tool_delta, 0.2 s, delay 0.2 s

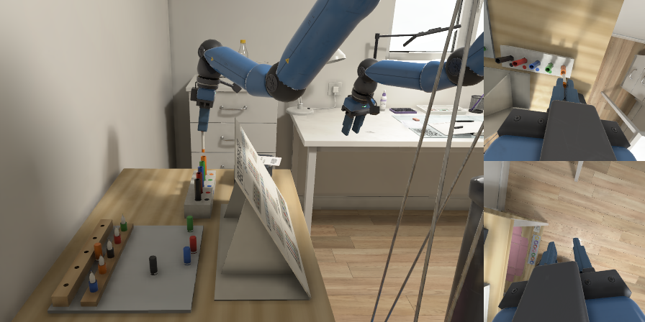R 378 393 1354, -10 95 30, 90 -5 43, 34. L -118 344 1211, -14 99 0, 0 0 100, 8. Base. Camera 1345, 0 35 94, 100 -1 0

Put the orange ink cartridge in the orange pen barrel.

R500499500 L499500504500500500492
